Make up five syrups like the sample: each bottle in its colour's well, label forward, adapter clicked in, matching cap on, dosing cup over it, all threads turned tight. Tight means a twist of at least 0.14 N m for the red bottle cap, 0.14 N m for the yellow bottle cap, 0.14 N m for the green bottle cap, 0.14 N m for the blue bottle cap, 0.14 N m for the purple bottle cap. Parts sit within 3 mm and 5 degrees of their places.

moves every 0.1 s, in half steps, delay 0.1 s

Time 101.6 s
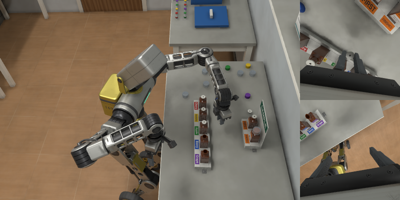C550 R482790417500600500463500407110e416752396 L562841489501600500532500405023e551786560

L423464422e495476431
L429470424e492482428
L444484443e491486444
L463498461
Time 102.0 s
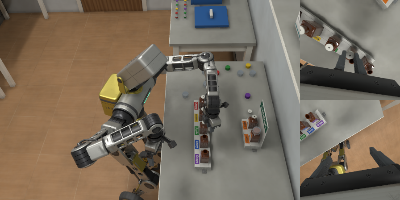C550 R482790417500600500463500407110e416752396 L547834474501600500532500405023e549782546

L481504482
hold
hold
hold
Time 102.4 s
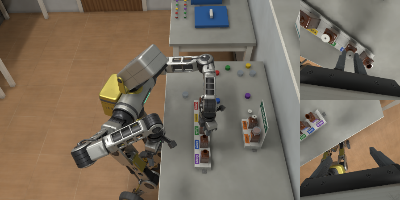C550 R482790417500600500463500407110e416752396 L545835471500600500532500405023e549782543

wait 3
L499502499
L496506496
L494508494
L494508494
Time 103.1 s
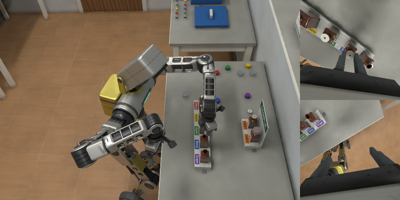C550 R482790417500600500463500407110e416752396 L544836471500600500532500405023e549782543

L493508496
L493508496
L496508496
L496508496
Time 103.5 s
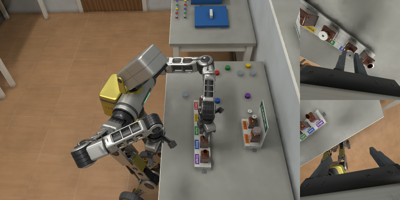C550 R482790417500600500463500407110e416752396 L543838470500600500532500405023e549783542

L497510497
L499510499
L500512500
L500512500
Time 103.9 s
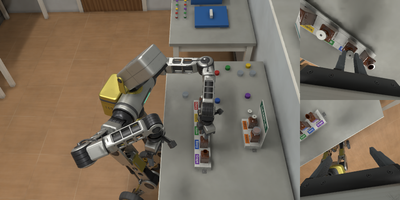C550 R482790417500600500463500407110e416752396 L543839469500600500532500405023e549784541

L500510500
hold
hold
hold
L500500500500500500510
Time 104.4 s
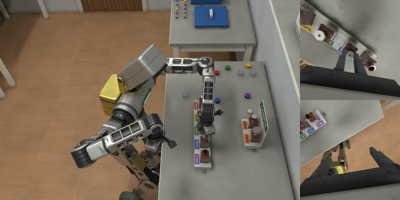C550 R482790417500600500463500407110e416752396 L543841469500600500532500405023e549785541

L500500500500500500507
hold
hold
L500496500
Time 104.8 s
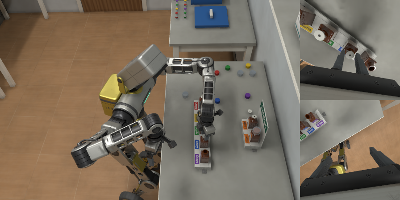C550 R482790417500600500463500407110e416752396 L543841469500600500532500405030e549785541

L500488500
L500486500500500500483
hold
L501498499
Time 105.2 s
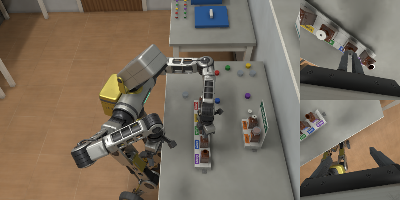C550 R482790417500600500463500407110e416752396 L543839469500600500532500405013e549784541

hold
L500504500
L500510500
L500514500
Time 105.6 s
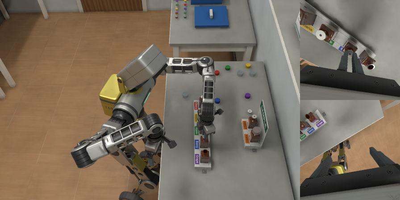C550 R482790417500600500463500407110e416752396 L543840469500600500532500405013e549784541

L500516500
L500522500
L500528500
L500530500
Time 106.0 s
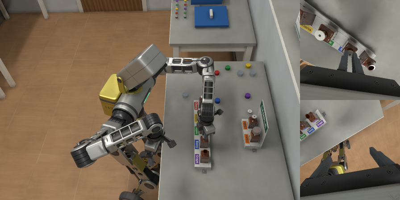C550 R482790418500600500463500407110e416752396 L543841469501600499532499405013e549784541

L500530500
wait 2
L506504506500498503500
L519480515500494503500
L553470540500476503500
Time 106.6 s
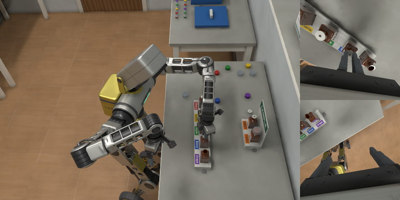C550 R483790417500600500462500407110e416752396 L545839471500600500534500406013e549784543

L581474563499458504531
L597488575499444504500
L598498577496436504500
L598502577496428504500
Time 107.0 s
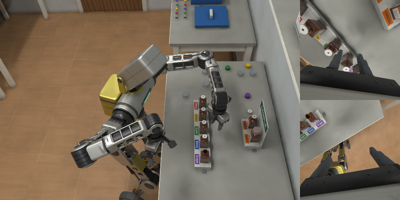C550 R482790417500600500463500407110e416752396 L561836483497600498562500421044e550783554

L601502577494424503500
L601504577494420503500
L601504577494418503500
L601504574493418501500
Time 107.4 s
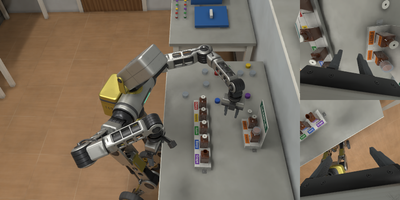C550 R482790417500600500463500407110e416752396 L585836502497600491597500476044e550786569

L601508574493418499500e496498524
L601518574493422499500e499504513
L597530573494428497500
L584560563494436497500
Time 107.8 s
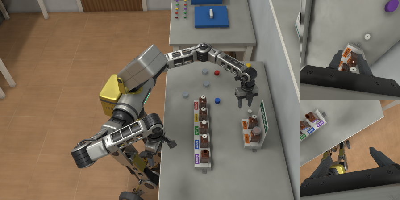C550 R482790417500600500463500407110e416752397 L607840518504599486594501533044e550788572

L567580549496446496500
L540580528497460497500
L517566511500476497500
L504538501500490497500
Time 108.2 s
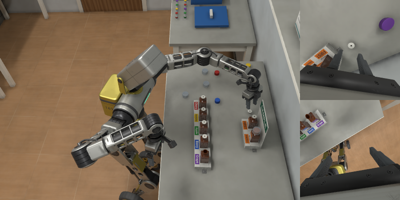C550 R483790417500600500463500407110e416752397 L617854525510599486580501560044e550794571

hold
L500500500500500500500
L499500499
hold
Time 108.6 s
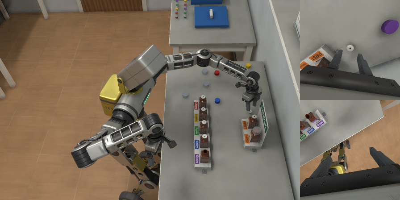C550 R482790417500600500463500407110e416752397 L617857525511598486578500562044e550796571

hold
hold
L500518500
L500536500
L500544500
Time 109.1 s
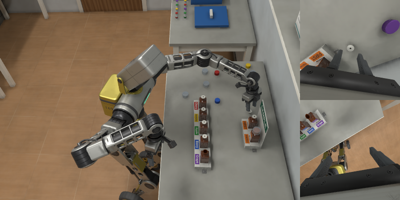C550 R482790417500600500463500407110e416752396 L617858525511598486579500562044e550796571

L500536500
L499522501
hold
L500500500
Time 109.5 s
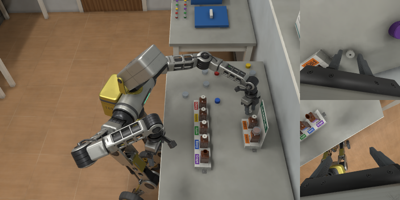C550 R482790417500600500463500407110e416752396 L617866525511598486579500562044e550800570

L500500500500500500460
L500500500500500500460
L500500500500500500461
hold
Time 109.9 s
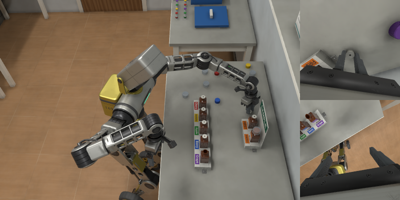C550 R482790417500600500463500407110e416752396 L617866525511598486579500562023e550800570

hold
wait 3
L499472499
L496442496
L486416486
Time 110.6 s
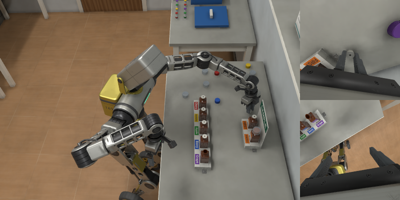C550 R483790417500600500463500407110e416752397 L617862525511598486579500562023e550799570

L470408471
L453414451
L436432437
L423454424
